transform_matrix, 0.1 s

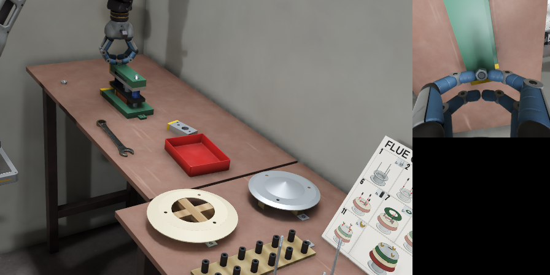R 847 208 979, 0 0 -100, -98 21 0, 18, tips 18 -16 130, 18 18 132, -18 8 128, -18 -9 128. Camera 25 -1435 1650, 54 71 -45, 83 -55 10
matrix: -0.207 -0.978 0.000 0.847 -0.978 0.207 0.004 0.208 -0.004 0.001 -1.000 0.979; gripper: 0.018; thumb: 0.018 -0.016 0.130; index: 0.018 0.018 0.132; middle: -0.018 0.008 0.128; ring: -0.018 -0.009 0.128

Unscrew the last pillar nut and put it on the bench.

matrix: -0.641 -0.767 0.002 0.855 -0.767 0.641 0.004 0.205 -0.004 0.001 -1.000 0.979; gripper: 0.029; thumb: 0.018 -0.023 0.131; index: 0.018 0.024 0.131; middle: -0.018 0.019 0.129; ring: -0.018 -0.019 0.129
